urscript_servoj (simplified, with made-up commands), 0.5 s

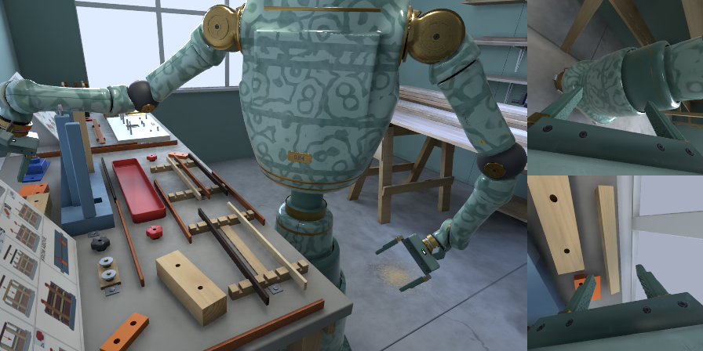R joints 9 51 20 73 61 -91 -57, 394 -702 912, 25 -33 -91, 80 -46 38, 72. L joints 6 43 -122 56 -100 -68 36, -7 276 629, 30 -72 -62, -45 -68 58, 110. Torso joints 391. Base. Camera 873 163 1258, -87 -30 -39, -35 94 4
right: servoj([0.1658, 0.8824, 0.3490, 1.2700, 1.0598, -1.5908, -0.9908])
right: rq_move(89)
left: servoj([0.1106, 0.7517, -2.1317, 0.9712, -1.7402, -1.1891, 0.6224])
left: rq_move(0)
set_torso([0.391])
set_base([0.000, 0.000, 0.0000])

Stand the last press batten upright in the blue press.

right: servoj([0.4445, 0.8451, 0.2312, 0.9152, 1.0428, -1.4842, -1.0603])
left: servoj([0.1110, 0.7527, -2.1316, 0.9732, -1.7401, -1.1888, 0.6214])
